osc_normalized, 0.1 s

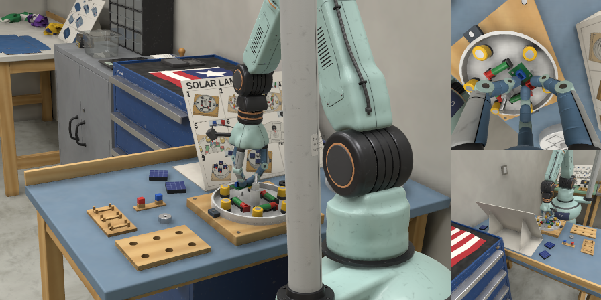R 380 -83 78, -1 1 -100, 40 -92 -1, 13, tips 0 -18 145, 16 8 145, -7 3 145. Base. Camera -664 842 655, 73 -60 -34, -62 -78 4

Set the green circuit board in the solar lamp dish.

[-0.001, -0.005, -0.007, -0.001, 0.001, -0.027, 1.00, 0.000, 0.000, 0.000, 0.000, 0.000, 0.000, 0.000, 0.000, 0.000, 0.000, 0.000, 0.000]
